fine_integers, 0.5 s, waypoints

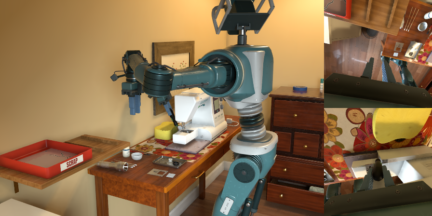R 524 -289 945, -32 -22 -92, 22 -96 15, 25. L 358 328 1095, 1 -1 -100, 1 -100 1, 24. Base. Camera -365 1397 1382, 48 -85 -21, -87 -49 -2
52429,-28855,94531,28895,2895,-5179,2529,35818,32800,109516,31362,99,96,2427,0,0,0

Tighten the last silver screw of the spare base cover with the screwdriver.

51951,-30120,94787,29607,3341,-4684,26,35868,32754,109515,31369,100,92,2575,-54,-19,-1
